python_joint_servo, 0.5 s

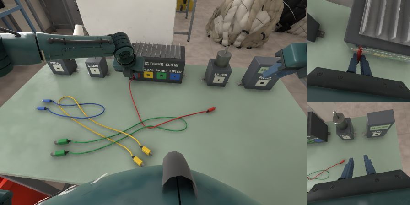R joints 58 60 -37 116 67 -94 33, 496 -295 1011, 50 7 -86, 15 -99 1, 30. L joints 91 32 -105 84 68 -60 62, 617 160 870, 47 0 -88, 0 -100 0, 12. Torso joints 348. Base. Head 7 48. Camera 105 10 1275, 66 8 -74, 12 -99 0
right.servo_j([1.008, 1.045, -0.648, 2.018, 1.163, -1.632, 0.584])
right.gripper.move(0.030)
left.servo_j([1.596, 0.552, -1.835, 1.461, 1.179, -1.049, 1.074])
left.gripper.move(0.012)
torso.move(0.348)
base.move(0.000, 0.000, 0.000)
head.move(0.122, 0.839)

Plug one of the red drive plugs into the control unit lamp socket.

right.servo_j([1.009, 1.040, -0.651, 2.009, 1.160, -1.631, 0.580])
left.servo_j([1.586, 0.536, -1.829, 1.417, 1.168, -1.024, 1.056])
left.gripper.move(0.000)
